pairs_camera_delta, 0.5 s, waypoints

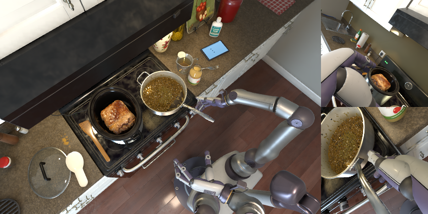R 237 27 1141, -74 65 15, -16 -39 90, 0, tips 71 105 87, 27 98 126, 6 103 133, -16 96 127. L 121 199 724, -26 -70 67, 96 -26 9, 106, tips 17 12 136, 28 -115 137, 6 -116 138, -18 -116 134. Camera 1173, -1 -36 -93

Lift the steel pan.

R: position x=-52 y=+17 z=+33 rotation rx=+0.1 ry=+0.4 rz=+0.8 thumb thumb_x=+0 thumb_y=+0 thumb_z=+0 index index_x=+0 index_y=+0 index_z=+0 middle middle_x=+0 middle_y=+0 middle_z=+0 ring ring_x=+0 ring_y=+0 ring_z=+0 | L: position x=+0 y=+0 z=+0
